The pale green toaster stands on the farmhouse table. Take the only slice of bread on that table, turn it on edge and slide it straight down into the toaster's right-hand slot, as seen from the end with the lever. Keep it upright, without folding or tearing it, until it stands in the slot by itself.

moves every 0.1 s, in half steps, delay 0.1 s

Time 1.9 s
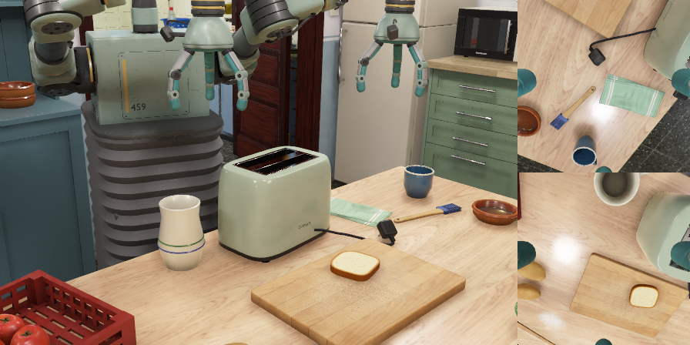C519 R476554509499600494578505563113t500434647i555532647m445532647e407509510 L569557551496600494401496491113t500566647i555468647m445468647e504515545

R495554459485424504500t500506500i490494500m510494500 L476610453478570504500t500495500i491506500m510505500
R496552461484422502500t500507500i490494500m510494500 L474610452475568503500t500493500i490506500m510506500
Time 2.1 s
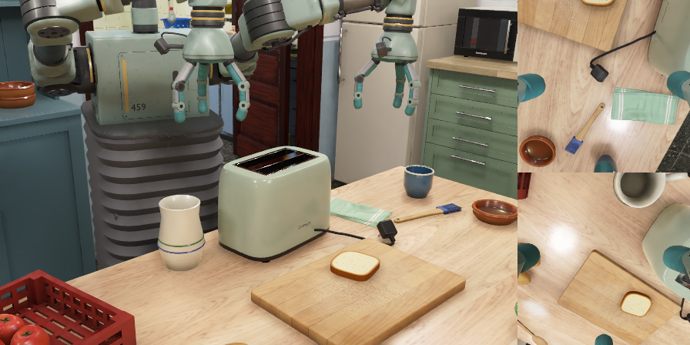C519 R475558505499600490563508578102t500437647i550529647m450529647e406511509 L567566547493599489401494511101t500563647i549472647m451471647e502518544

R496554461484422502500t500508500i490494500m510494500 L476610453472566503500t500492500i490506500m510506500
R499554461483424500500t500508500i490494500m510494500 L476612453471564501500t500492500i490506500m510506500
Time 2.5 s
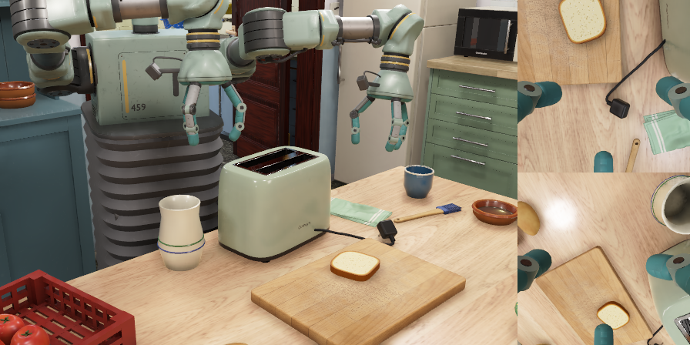C519 R476567498505598482524517596077t500447647i537522647m463522647e403516505 L563585538485596478412497547076t500553647i537479647m463478647e502526541

R500556463480424497500t500509500i489494500m511494500 L478608457462556499500t500492500i489506500m511506500e522548493
R500556463479424495500t500512500i495497500m505497500 L477608455456554498500t500489500i495503500m505503500e528546497
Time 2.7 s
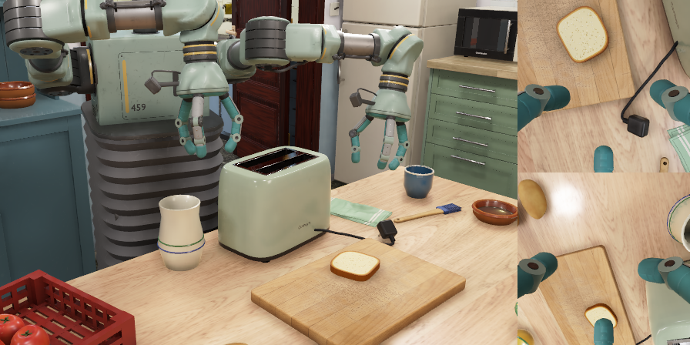C519 R476572495510597478503522598064t500453647i531518647m469518647e400519503 L561594534481594471421503561063t500547647i531482647m469482647e504530541

R501556462480424493500t500512500i495497500m505497500 L478606457454550499500t500488500i495503500m505503500
R503556463481424491500t500512500 L478606457452550498500t500487500
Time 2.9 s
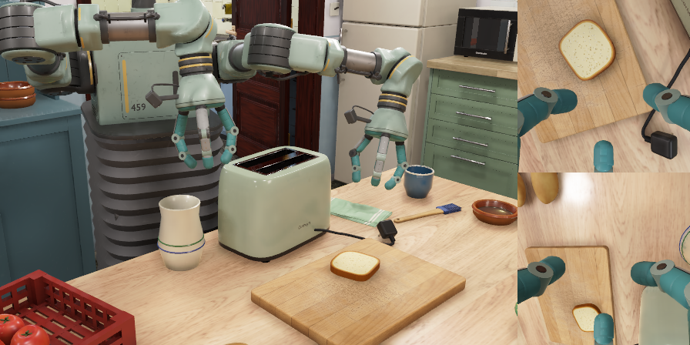C519 R476577492516596476482527595054t500461647i529517647m471517647e396522501 L559603530476589462431511571054t500540647i528484647m472483647e506533541

R505550469484434492500t500504499i493496498m507496498 L481596461456544498500t500496499i494503498m506504498
R502540476487448492500t500513496i481489492m519489492 L483580467463538497500t500486495i482511492m519511492
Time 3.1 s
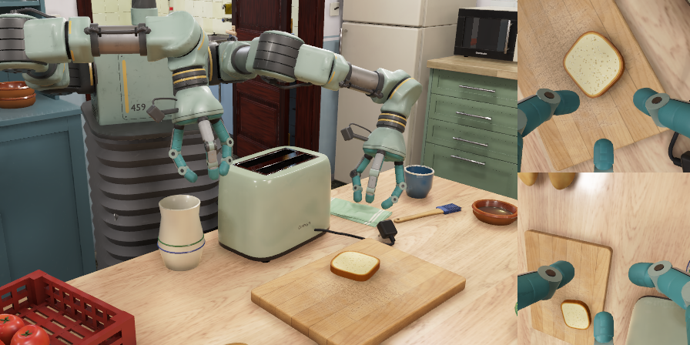C519 R477583488525594475461533586043t500467646i524514646m476514646e393527499 L557613526469583453443523579043t500534646i524486646m476486646e510537541

R502524486491466494500t500504499i496498499m504498499 L489552478473526497500t500495498i495503498m505503498
Rt500512497i489494496m511494496 L493526490t500487496i488507495m511507495
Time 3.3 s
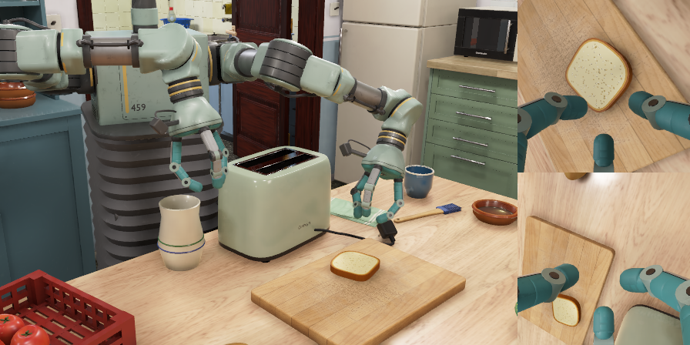C519 R477585487528593475455535582027t500473644i516509643m484509643e390530498 L557617524466580450448528581026t500527644i516491643m484491643e513541542

Rt500497502i510506504m490506504 Lt500503503i510494504m490494504
R498498501 Lm490494504
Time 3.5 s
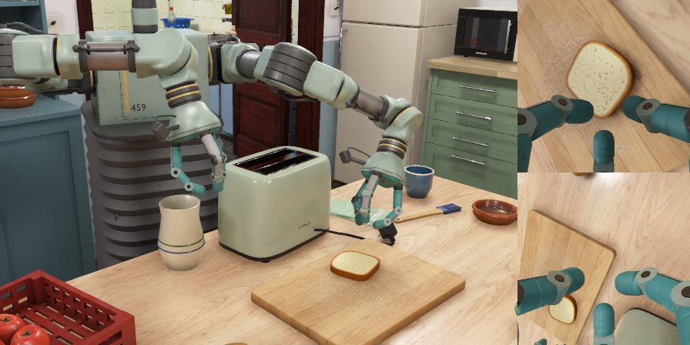C519 R478585487529592475452536580025t500476644i516509643m484509643e390530498 L556618523466579449450531581023t500524644i515491643m485491643e514541542

hold
hold
